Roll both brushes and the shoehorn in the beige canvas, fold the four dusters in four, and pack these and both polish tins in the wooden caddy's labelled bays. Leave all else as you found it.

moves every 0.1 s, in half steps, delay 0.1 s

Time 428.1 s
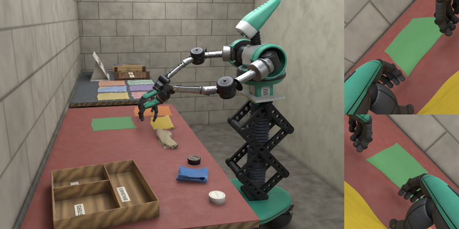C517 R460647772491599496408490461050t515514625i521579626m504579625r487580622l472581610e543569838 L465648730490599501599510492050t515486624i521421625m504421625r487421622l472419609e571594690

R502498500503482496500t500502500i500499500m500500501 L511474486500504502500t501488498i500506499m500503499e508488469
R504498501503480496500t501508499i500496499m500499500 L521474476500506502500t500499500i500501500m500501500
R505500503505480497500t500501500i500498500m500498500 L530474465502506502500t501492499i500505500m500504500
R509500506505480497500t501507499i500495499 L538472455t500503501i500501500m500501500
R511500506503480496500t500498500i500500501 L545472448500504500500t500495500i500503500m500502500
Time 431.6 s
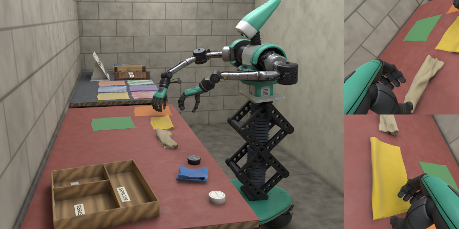C517 R484649782503600506456507410040t515520624i521574625m504574625r487575622l472578610e549572855 L521618669484599505593517468040t515481625i521426625m504426625r487425622l472423609e633567642

R500514502
R500518502
R502522500500498500500
R502524500
R500522502
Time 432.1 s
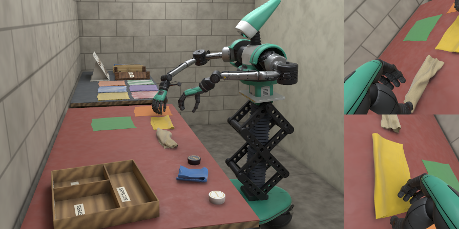C517 R484654783503600506457507410040t515520624i521574625m504574625r487575622l472578610e549575854 L521618669484599505593517468040t515481625i521426625m504426625r487425622l472423609e633567642

R499520504
R500516502
R500512502
hold
hold
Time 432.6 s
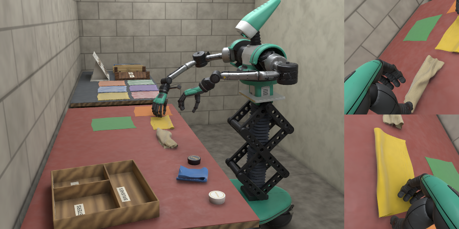C517 R484658783503600506457507410040t515520624i521574625m504574625r487575622l472578610e549577854 L521618669484599505593517468040t515481625i521426625m504426625r487425622l472423609e633567642

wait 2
R500502500
hold
R502502500
R502502500
R500504500
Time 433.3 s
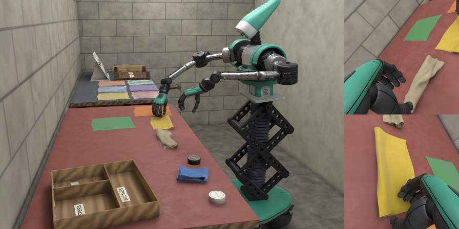C517 R484659783503600506457507410040t515520624i521574625m504574625r487575622l472578610e549577854 L521618669484599505593517468040t515481625i521426625m504426625r487425622l472423609e633567642

R500504500
hold
R500502500
hold
hold
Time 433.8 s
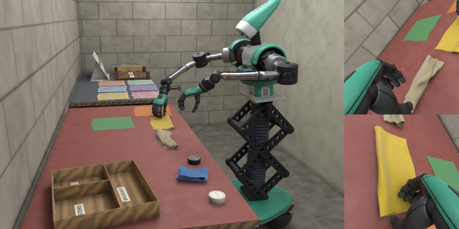C517 R484660783503600506457507410040t515520624i521574625m504574625r487575622l472578610e549578853 L521618669484599505593517468040t515481625i521426625m504426625r487425622l472423609e633567642

hold
R504500501500502500500
R508502500500504500500
R512502500500508500500
R518502500500514500500
R525502499500518500500
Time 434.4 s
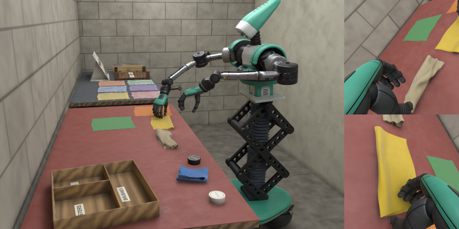C517 R486660783503600506453507412040t515520624i521574625m504574625r487575622l472578610e550576855 L521618669484599505593517468040t515481625i521426625m504426625r487425622l472423609e633567642

R529502498500520498500m500501500
R531502498500520498500
R533502499500522500500
R531502498500522500500
R531502496500522498500
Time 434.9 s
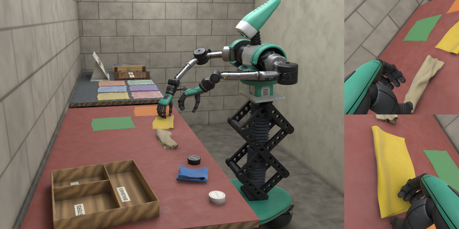C517 R494660782504600505436506423040t515520624i521574625m504575625r487575622l472578610e552571860 L521618669484599505593517468040t515481625i521426625m504426625r487425622l472423609e633567642

R532502494500522498500
R533502490500524500500
R533502488500524500500
R533502486500524498500
R531502486502526498500m501500501
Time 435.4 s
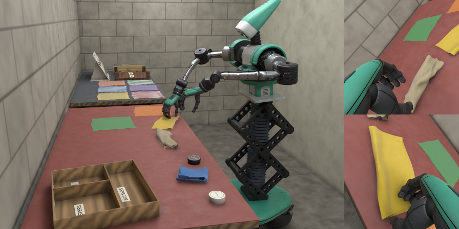C517 R502660780505600504421506439040t515520624i521574625m504575625r487575622l472578610e553573862 L521618669484599505593517468040t515481625i521426625m504426625r487425622l472423609e633567642

R532502484502526498500i500500501
R532502482500526498500m500499501
R533502480500526498500
R531504478500526500500
R529504477500524500500
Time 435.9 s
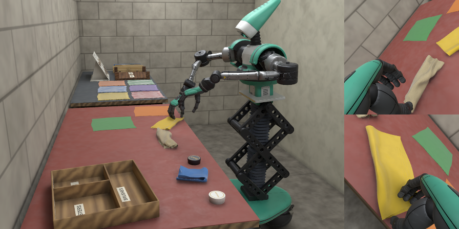C517 R511660775506600503409507460040t515520624i521574626m504574626r487575622l472578610e552578860 L521618669484599505593517468040t515481625i521426625m504426625r487425622l472423609e633567642

R530502475500524498500i501501499
R528502475500526498500
R526502473500526498500
R526502473500526498500
R524502470500526498500i499500500
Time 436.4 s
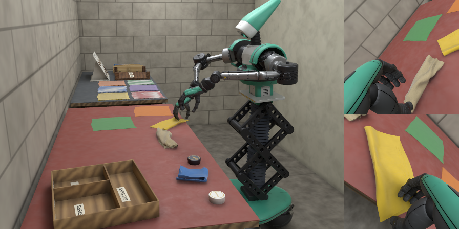C517 R518660768506600501402506483040t515520624i522575625m504574626r487575622l472578610e550582852 L521618669484599505593517468040t515481625i521426625m504426625r487425622l472423609e633567642

R522502470500526498500m500501499
R521502469500526498500
R519502469500524498500
R517500469500524500500m501500500
R517502469500524500500i500499500
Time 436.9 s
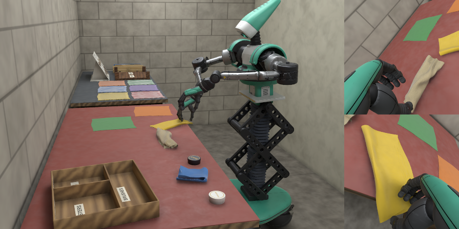C517 R523660760507600499400507507040t515520624i521575625m504575625r487575622l472578610e548588840 L521618669484599505593517468040t515481625i521426625m504426625r487425622l472423609e633567642

R515502468502524498500
R512500470500522498500m500500501
R510502469500522500500
R508502469500522500500
R506502469500522500500i501500501
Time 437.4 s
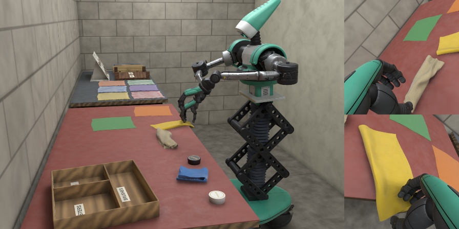C517 R527660751506600498404507529040t515520624i521574625m504574625r487575622l472578610e548592828 L521618669484599505593517468040t515481625i521426625m504426625r487425622l472423609e633567642

R506502469500522500500
R506502471500520498500
R505502475498518498500m499500501
R504502478498514500500
R501502486500510500500
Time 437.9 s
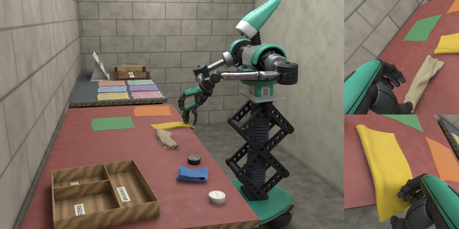C517 R528659744506600497412507547040t515520624i521574626m504574626r487575622l472578610e550595817 L521618669484599505593517468040t515481625i521426625m504426625r487425622l472423609e633567642

R500502492i500500499
R501502496m500501500
hold
Ri500501500m501501500
hold
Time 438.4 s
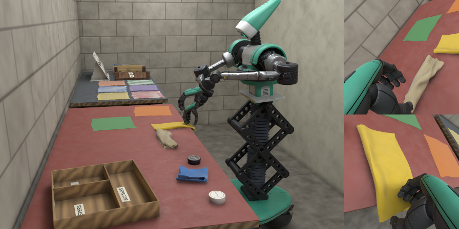C517 R528660742506600497413507549040t515520624i521574625m503574626r487575622l472578610e550596815 L521618669484599505593517468040t515481625i521426625m504426625r487425622l472423609e633567642

hold
Rm500501500
R500500500500498502500t500494500i499507500m500507499r500506500l500505500
R504498501501492506500t500492500i499510500m500510499r500507500l501507500
R506494501502488513500i499510500m500511500
R508492500501486516500i500503500m500505500
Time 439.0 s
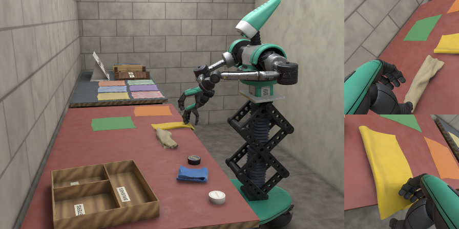C517 R529659742501600498411502545056t515513624i520583625m504583625r487581622l473584610e550595816 L521618669484599505593517468040t515481625i521426625m504426625r487425622l472423609e633567642

R510494500501484516500i501499500m500499500
R510496502502482519500m500497500
R507500504502482521500i500498500
R503504505502480521500
R503508505502478521500e494490507
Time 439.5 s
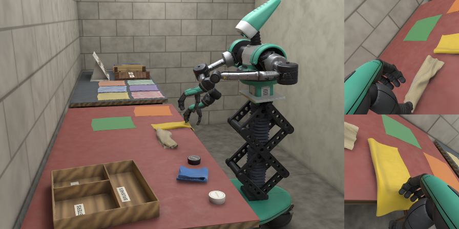C517 R530659743483599498406484529056t515512624i521582625m504582625r487582622l473585610e549594818 L521618669484599505593517468040t515481625i521426625m504426625r487425622l472423609e633567642

R503508505501478523500e495488505
R503508505503478525500
R501508504503478525500
R501508506501478523500
R498508508501478523500
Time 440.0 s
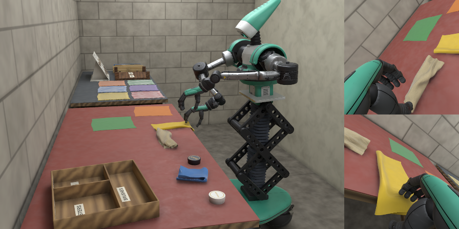C517 R530661744462592494408463508056t515512624i521582625m504582625r487582622l473585610e548592819 L521618669484599505593517468040t515481625i521426625m504426625r487425622l472423609e633567642

R498508508501478523500e501510515
R499508506501478523500e506520522
R497508505501480523500e510522522
R495506505502480521500e509514518
R497508505502482519500 L500500500
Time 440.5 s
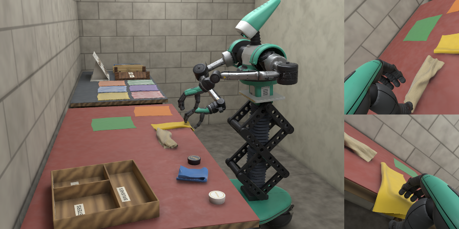C517 R528662745446583487418444489056t515512624i521582625m504582625r487582622l473585610e549595824 L521617669484599505593517468040t515481625i521426625m504426625r487425622l472423609e633567642

R497506504502484519500
R495504503501486516500e503508513
R495504503501486515500
R495504503500490510500t500502500i500499500r501498500l500497500e503508513
R492498498t500508500i500496500m500498500
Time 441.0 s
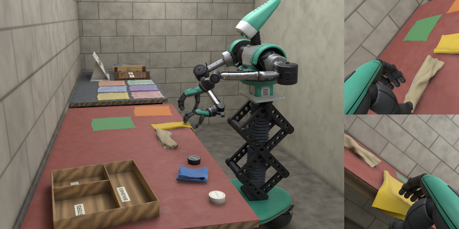C517 R527663746436575480429433478055t515512624i521581625m504582625r487581622l473584610e550597827 L520618669484599505593517468040t515481625i521426625m504426625r487425622l472423609e633567642

R491496496t500502500i500498500r500498500l499500500
R487496495t500503500i500496500m500496500r500497500l500497500
R488496498t500503500i500495500m500496500r500495500
R494494499m500496500
R498496500t500504500i500495500m500496500r500495500l500497500
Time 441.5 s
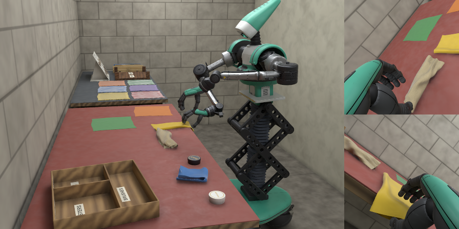C517 R524663745436574480429433478043t515518624i521575625m504577625r488576622l473579610e550596827 L520618669484599505593517468040t515481625i521426625m504426625r487425622l472423609e633567642

R500496500t500504500m500496500l500497500
R502496500i500496500m500496500r500495500l500497500
R502496500t500503500i500497500m500496500l500497500
R502496502t500503500i500496500m500496500r500495500l500497500
R502496502t500504500i500496500m500496500l500497500
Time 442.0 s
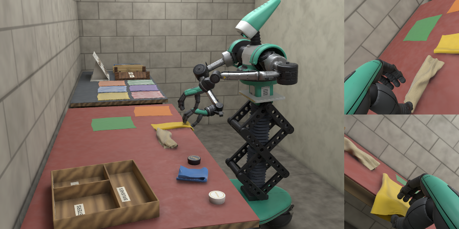C517 R525662745436575480429433478033t515523624i521569625m504571625r488570622l473575610e550596828 L520618669484599505593517468040t515481625i521426625m504426625r487425622l472423609e633567642

R502496500i500496500m500496500r500495500l500496500
R502496500t500504500i500496500m500496500l500496500
R504496501t500504500i500496500m500496500r500495500l500496500
Rt499504500i500496500m500496500r500497500l500495500
R504496501t499504500i500495500m500496500r500496500l500495500
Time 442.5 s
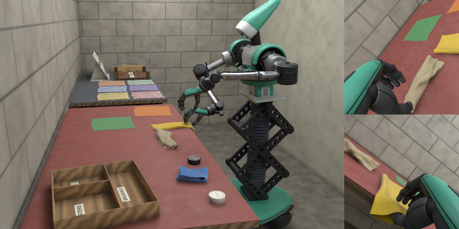C517 R525661745436574480429433478021t515528624i521563625m504565625r488563622l473569610e549596828 L520618669484599505593517468040t515481625i521426625m504426625r487425622l472423609e633567642

Rt500504500m500496500r500497500l500494500
R504496501t500504500i500495500m500496500r500495500l500494500
Rt500504500m500496500l500494500
R502498500t500504500i500495500m500496500r500495500l500494500
R502498500t500504500i500495500m500496500r500495500l500494500
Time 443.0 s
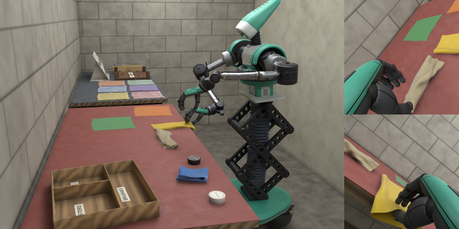C517 R526660745436574480429433478009t515534624i521557625m504559625r488557622l472559610e549596828 L520618669484599505593517468040t515481625i521426625m504426625r487425622l472423609e633567642

Rt500504500i500495500m500496500r500495500l500494500
Rt500505500i500494500m500496500r500495500l500494500
Rt500505500i500494499m500496500r500495500l500494499
Rt500505500i500494499m500496500r500495500
Rt500507499m500495500
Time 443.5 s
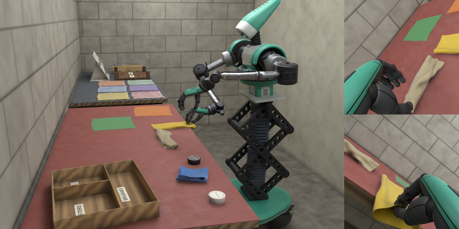C517 R526660745436574480429433478000t515537625i521552626m504554626r488549622l472550609e549596828 L520618669484599505593517468040t515481625i521426625m504426625r487425622l472423609e633567642

Rt500503499m500494500
Ri500498499m500494499
Rt501515496i499493498m500496498
Rt502526491i499489496m500495496
Rt503533486i498485493m501493495
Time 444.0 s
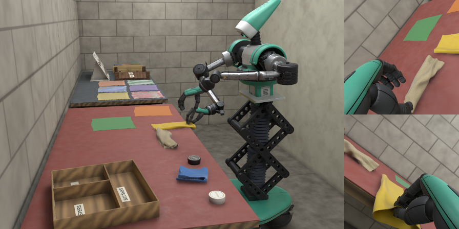C517 R526660745436574480429433478000t515537626i521550626m504552627r488547622l472550609e549596828 L520618669484599505593517468040t515481625i521426625m504426625r487425622l472423609e633567642

hold
Rm501491495
hold
hold
hold
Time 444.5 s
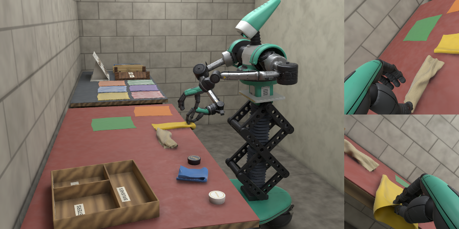C517 R526660745436575480429433478000t515542625i524550626m504550625r488547622l472550609e549596828 L520618669484599505593517468040t515481625i521426625m504426625r487425622l472423609e633567642

hold
R500496502t502524489i495486494m501494497r500501500
R500494502502500500500t501515494i496492496m500497498r500503500l500502501
R502496500t501498499i499504499m500506500r500510500l500508501
R504498501t502498500i502502499m500503500r500506500l499506500
R508500502t502491500i500507499m501508500r500509500l500508500
R509500504t502494501i500504500m500504501r500503500l501504500
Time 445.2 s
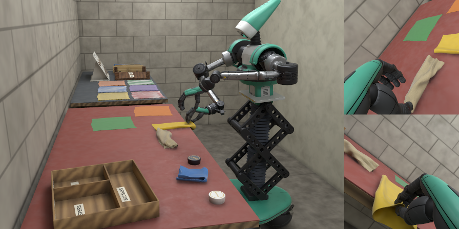C517 R527659745436575480429433478000t514540624i521554625m504554625r488555622l471556609e549596829 L520618669484599505593517468040t515481625i521426625m504426625r487425622l472423609e633567642

R513500505t501491500i500509500m500508500r500508500l500507500
R515500505t500497500i500503500m500503500r500503500l501504500
R515502505t500493500i500507500m500507500r500508500l500508500e510516510
R515502505t500498500i500502500m500503500r500503500l501504500e512520513
R513504505t500493500i500507500m500507500r500508500l500508500
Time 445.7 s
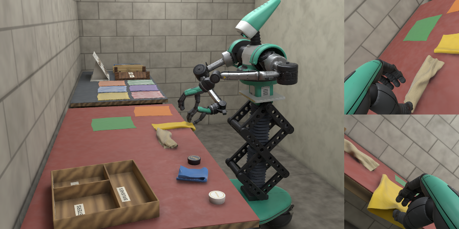C517 R530660747436575480429433478019t515530624i521564625m504564625r488564622l472565609e551598831 L520617669484599505593517468040t515481625i521426625m504426625r487425622l472423609e633567642

R511504504t500498500i500502500m500502500r500502500l500503500
R508506502t500493500i500507500m500507500r500507500l500507500
R506508501t500497500i500502500m500502500r500502500l500502500
R504508501t500492500i500507500m500507500r500507500l500507500
R500508500t500497500i500502500m500502500r500502500l500502500
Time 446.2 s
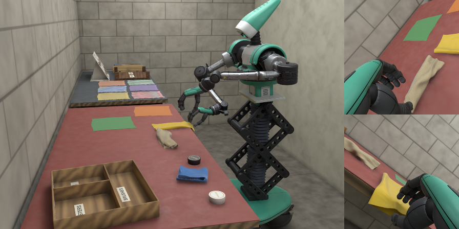C517 R533661747436575480429433477032t515524624i521570625m504570625r488571622l472573610e552600831 L520618669484599505593517468040t515481625i521426625m504426625r487425622l472423609e633567642

R496508499t500493500i500507500m500507500r500507500l500507500
R494508499t500498500i500502500m500502500r500502500l500502500
R494508499t500493500i500507500m500507500r500507500l500507500
R494506499t500498500i500502500m500502500r500502500l500502500
R492506498t500493500i500507500m500507500r500507500l500506500
